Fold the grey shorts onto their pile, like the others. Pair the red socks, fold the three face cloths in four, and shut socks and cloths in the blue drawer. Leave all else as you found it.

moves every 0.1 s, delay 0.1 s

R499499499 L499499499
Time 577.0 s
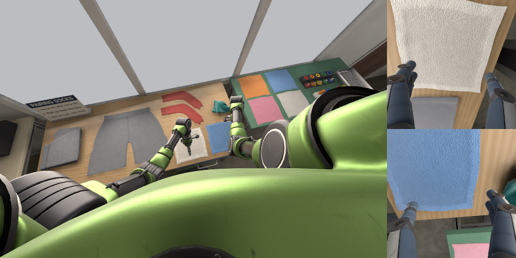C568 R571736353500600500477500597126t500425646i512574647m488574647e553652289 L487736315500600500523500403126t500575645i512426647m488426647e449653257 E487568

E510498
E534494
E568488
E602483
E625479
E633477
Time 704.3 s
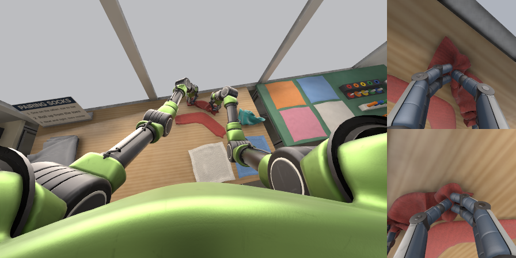C566 R537709388500600500574500433000t500493645i512506647m488504646e551650289 L496709403500600500579500562000t500508645i512493647m488494647e460624313 E495566

hold
hold
hold
R499502500 L500502499
R499504500 L500504498
hold
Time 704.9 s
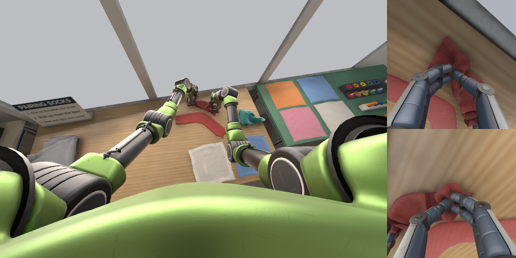C566 R537709388500600500574500433000t500493645i512506647m488504646e551650289 L496709402500600500579500562000t500508645i512493647m488494647e460625313 E495566

R500502499 L499502498
hold
hold
hold
Rt500524486m500482491 Lt500477487i500520490m500519490
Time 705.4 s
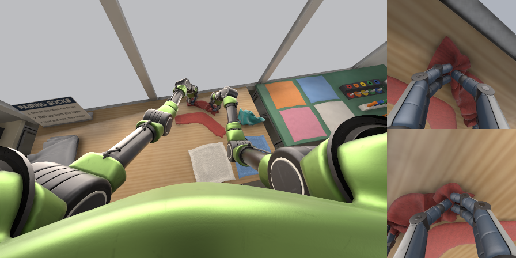C566 R537710388500600500574500433000t500493645i512506647m488504646e551649289 L496710403500600500579500562000t500508645i512493647m488494647e460624313 E495566

R500500498t500515492i500490494m500491495 L498499497t500486492i500511494m500510494
R501500497t500495498i500507498m500509499 L497499497t500505498i500493498m500493498
R502500497t500481500i500518500m500519500 L496499496t500518501i500481500m500482500
R503499496t500478501i500522501m500522501 L496499497t500521501i500479500m500479500
Rt500479501i500517501m500517501 L495499497t500520502i500485501
R503499496t500486500i500508500m500508500 L495499497t500514500m500492500
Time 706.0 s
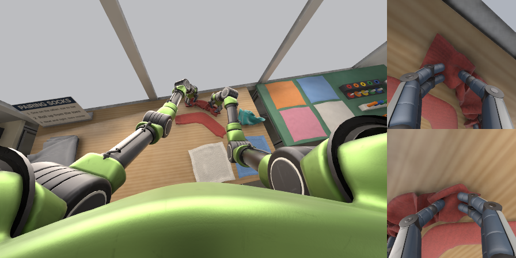C566 R537710387500600500574500433035t500473645i512525647m488525646e551650288 L495710402500600500579500562035t500527645i512474646m488475646e459625312 E495566

R503499496t500491500i500502500 L495499497t500509500i500498500m500498500
R503499496t500497500i500499500m500499500 L496499496t500503500i500501500
R503499496t500509499i500494499m500495499 L496499496t500491499i500506499m500505499
R502500496t500519496i500488497m500488497 L496500496t500480496i500512497m500511498
R502501496t500526492i500483495m500483495 L496500497t500473492i500517495m500517495
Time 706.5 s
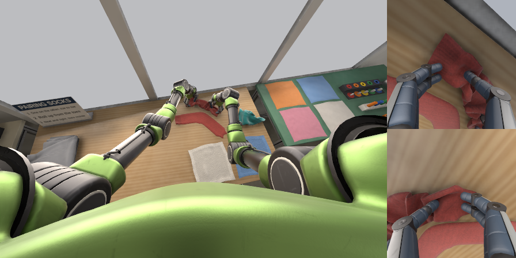C566 R539710385500600500574500433031t500474644i512522646m488522645e551650287 L493710401500600500579500562031t500525644i512478645m488477645e458627310 E495566

R502501496t500518494 L496500497t500482494m500513496
R503501496t500489504i500511503m500511503 L496499497t500494499i500506499m500506499
R503501497 L496500497t500503503i500500502m500500502
R502501497 Lt500506504i500498503m500498503
L498501498t500505503i500498502m500498502
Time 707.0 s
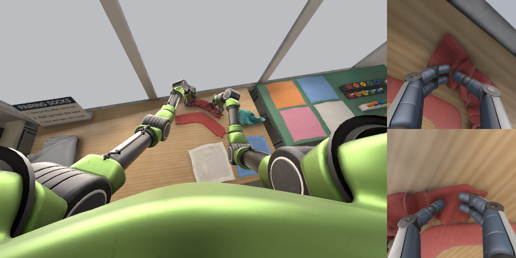C566 R540711385500600500574500433031t500476645i512523646m488524646e551651286 L492711401500600500579500562006t500511641i512489644m488488644e458628309 E495566

Rt500497501i500505501 Lt500504503m500498502
Rt500497501 Lt500503502i500498501
Ri500505501m500503501
Rt500497500
Ri500504500 Lt500501501i500499501
Ri500504500 Lt500502501m500499501
hold
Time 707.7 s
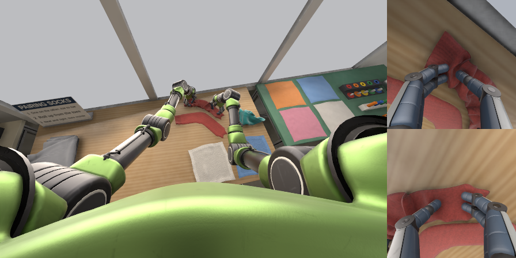C566 R540711385500600500574500433039t500471645i512527646m488526647e552651286 L492711401500600500579500562013t500517645i512486646m488486646e457628310 E495566

R499498499t500501500i500501500m500500501 L499496498i500498501m500498501
R499493499t500510498i500492499m500493499 L499490498500501500500t500504501i500495501m500495501
R499488499499500500500t500519494i500485497m500486496 L499484498500502500500t500506500i500492500m500493500
R500485499t500524490i500480494m500480493 L500479499500503500500t500506500i500492500m500493500
R502486495t500517493i500485495m500485495 L497481501500504500500
R507491489t500487505i500508503m500509503 L491488505500505500500
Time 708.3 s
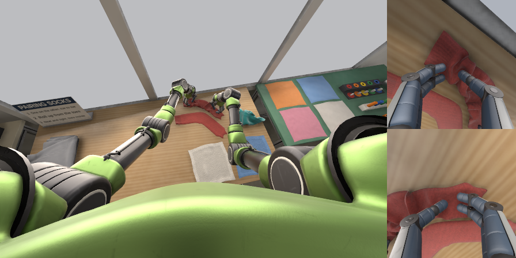C566 R540708384500600499575499433002t500492638i512512642m488511642e552651286 L492706400500600500580500560027t500523645i512479646m488479647e457630308 E495566

R508496486500501500500 L488494507500505500500
R507498489 L490498505500504500500
Rt500494502
hold
hold
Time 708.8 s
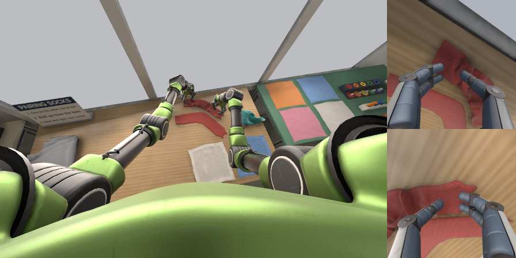C566 R542706381500600499574500433029t500476645i512522646m488522646e552652283 L488704403500600500583500556030t500524645i512477647m488477647e456628310 E495566

hold
R499500499
R499501499 L499501498
R499502499 L499502499
R500503499 L499503499
R500503499 L500503499
R500503499 L500503499
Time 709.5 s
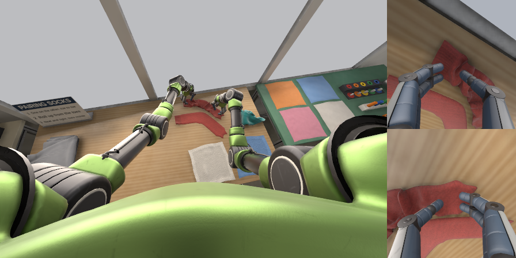C566 R542707381500600499574499433030t500476645i512523646m488522646e552652282 L488706403500600500583500555030t500524645i512477647m488477647e456627311 E495566

R500502499 L500503498
R499502499 L500502498
L499502498
L499503499
R500500499 L499503499
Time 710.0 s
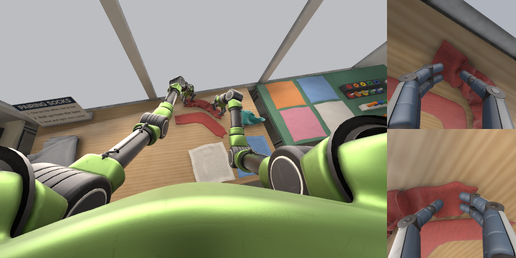C566 R542708381500600499574499433030t500476645i512523646m488522646e552652282 L488707402500600500583500555030t500524645i512477647m488477647e456627311 E495566

R500501499 L499503499
hold
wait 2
Rt500501500i500499500m500499500 Lt500499500i500502500m500502500
Rt500504500i500495500m500496500 Lt500496500i500505500m500505500
Rt500504500 Lm500505500
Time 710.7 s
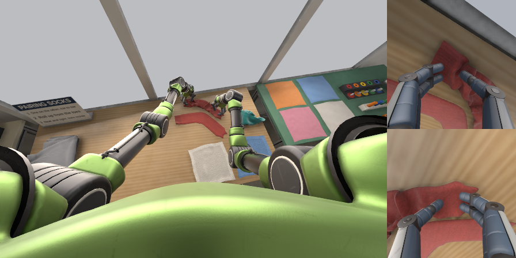C566 R542709381500600499574499433029t500477645i512522646m488522646e552652282 L488708403500600500583500555029t500524645i512478647m488478647e456626312 E495566

Rt500504500i500495500m500496500 Lt500496500i500505500m500505500
Rt500504500i500495500m500496500 Lt500496500i500505500m500505500
Rt500504500i500495500m500496500 Lt500496500i500505500m500505500
Rt500504500i500495500m500496500 Lt500496500i500505500m500505500
Rt500504500i500495500m500496500 Lt500496500i500505500m500505500
